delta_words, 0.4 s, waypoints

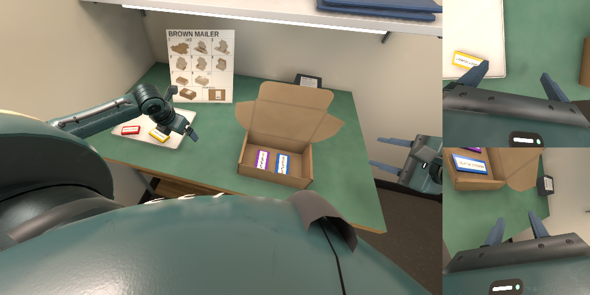R 409 372 261, -14 64 76, 19 -73 65, 51. L -143 477 423, 17 93 31, 87 1 -49, 110. Base. Head 24 53. Camera 569, 0 80 60, 100 0 0

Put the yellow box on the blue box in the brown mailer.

R right 0 tipaway 0 L left 128 down 32 away 40 cw 6 B500500500
